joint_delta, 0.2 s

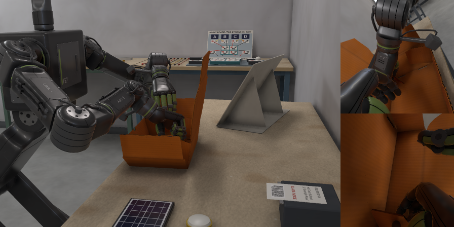R joints 60 36 -79 122 20 -82 17, 475 -98 49, 45 -44 -78, 62 78 -8, 0, tips 17 35 107, 20 49 107, 6 46 63, -10 43 56, -22 41 51. L joints 48 41 -49 123 73 -67 -6, 392 42 110, 6 -17 -98, -30 94 -18, 51, tips 13 -11 125, 21 -77 126, 4 -76 125, -13 -77 122, -28 -79 110. Torso joints 370. Base. Camera 629 -1134 434, -16 95 -25, 99 16 -2

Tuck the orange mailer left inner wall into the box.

R497500498497500503500500t504522485i504484487m500500500r500500500l500500500 L550530544470627459424494t502493500i500500500m500500500r500500500l500500500 B500500500
